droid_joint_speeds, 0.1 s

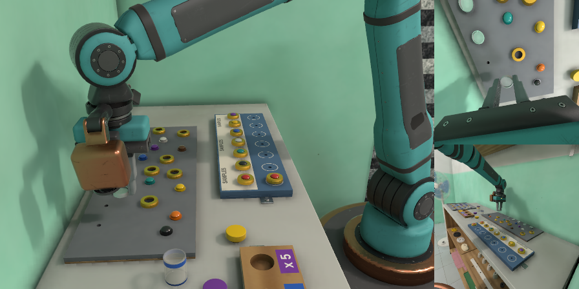R joints -34 13 95 0 72 -66, 655 405 73, 0 0 -100, -98 -18 0, 26. Camera 401 948 414, 14 -90 -42, -99 -15 -2

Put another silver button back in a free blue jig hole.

[0.05, -0.38, 0.48, 0.00, -0.10, -0.05, 1.00]
